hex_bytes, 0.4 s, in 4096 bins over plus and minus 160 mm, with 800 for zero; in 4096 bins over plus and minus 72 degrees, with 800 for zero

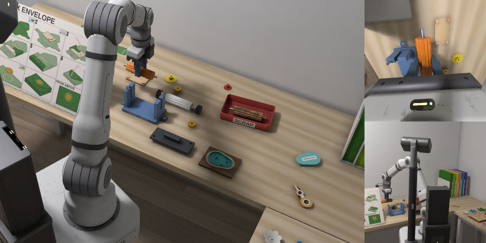R -84 1097 1353, 0 100 1, 46 -1 89, 29. Base. Camera 1205, 4 70 71, 100 -6 0

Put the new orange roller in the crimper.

59E4F4750800800800D5A800800800
